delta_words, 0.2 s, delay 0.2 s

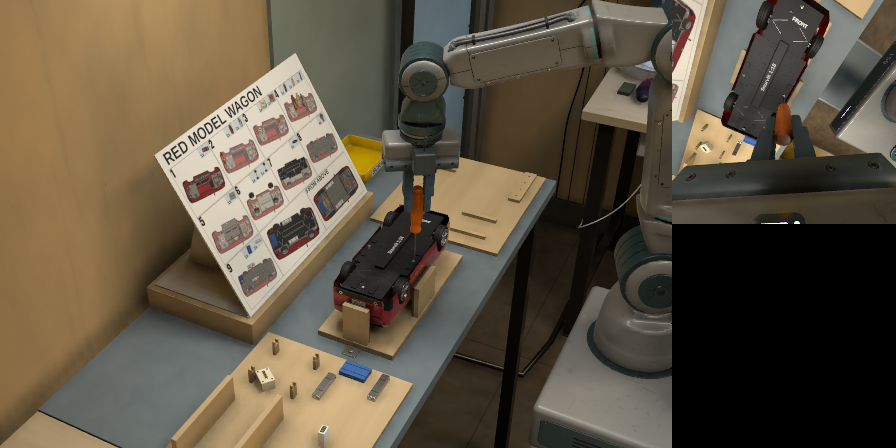R 115 767 1169, -1 100 1, 100 1 9, 17. Camera 983, -1 57 82, 100 2 0

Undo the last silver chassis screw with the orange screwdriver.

R left 1 away 1 tipnear 1 cw 56 close 17
